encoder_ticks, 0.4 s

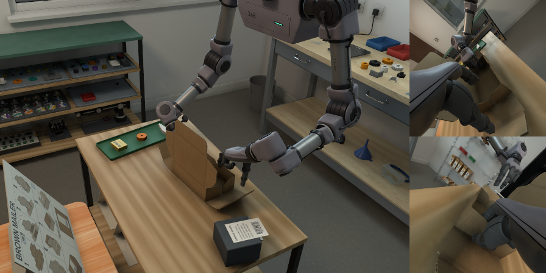R joints -5 8 62 -113 72 58, 308 -104 798, 5 29 -96, 0 96 29, 0, tips 14 43 123, 21 54 126, 5 55 126, -12 42 56, -28 40 50. L joints -13 15 94 -120 76 77, 315 141 898, 16 -13 -98, 3 99 -12, 91, tips 15 5 125, 25 -100 126, 5 -103 125, -11 -40 66, -27 -38 59. Torso joints 624. Base. Camera 1105 878 1742, -56 -63 -54, -77 64 4
1990,2134,2749,764,2871,2711,0,14,43,123,21,54,126,5,55,126,-12,42,56,-28,40,50,1898,2214,3113,685,2912,2920,91,15,5,125,25,-100,126,5,-103,125,-11,-40,66,-27,-38,59,624,0,0,2048

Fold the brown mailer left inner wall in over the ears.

2003,2131,2715,759,2871,2708,0,18,69,110,20,37,118,5,42,118,-12,42,56,-27,39,51,1929,2298,3068,778,2948,2932,60,15,-12,125,24,-83,126,5,-85,125,-11,-40,66,-27,-38,59,623,0,0,2048
